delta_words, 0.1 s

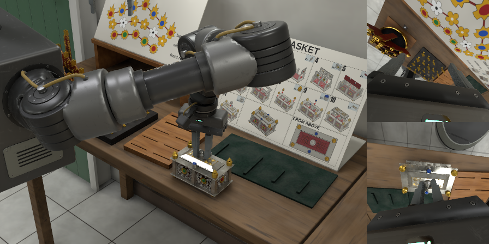R 50 699 993, 0 100 0, -93 0 36, 18. L -222 501 1483, 0 100 0, 98 0 -20, 110. Base. Camera 788, 0 52 85, 100 -1 0

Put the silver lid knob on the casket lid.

R down 1 cw 18 open 15 L right 0 B500500500
